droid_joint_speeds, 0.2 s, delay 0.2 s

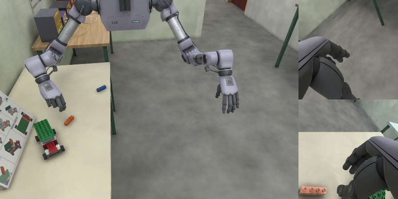R joints 10 40 113 58 -79 -18, 499 -363 131, 3 3 -100, 81 59 4, 31, tips 15 24 125, 23 70 126, 5 70 125, -11 40 66, -27 38 60. L joints 26 26 93 25 -82 1, 592 425 134, 0 0 -100, -100 0 0, 96, tips 15 12 123, 26 -105 124, 5 -106 125, -16 -106 122, -40 -102 103. Torso joints 387. Base. Camera 1396 -45 846, -77 11 -62, 14 99 0

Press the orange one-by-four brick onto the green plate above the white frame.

[-0.03, -0.19, -0.35, 0.22, -0.13, -0.96, 0.67, 0.000, 0.000, 0.000, 0.000, 0.000, 0.000, 0.000, 0.000, 0.000, 0.000, 0.000, 0.000, 0.000, 0.000, 0.000, 0.00, 0.00, 0.00, 0.00, 0.00, 0.00, 0.00, 0.000, 0.000, 0.000, 0.000, 0.000, 0.000, 0.000, 0.000, 0.000, 0.000, 0.000, 0.000, 0.000, 0.000, 0.000, 0.000, 0.000, 0.000, 0.00]
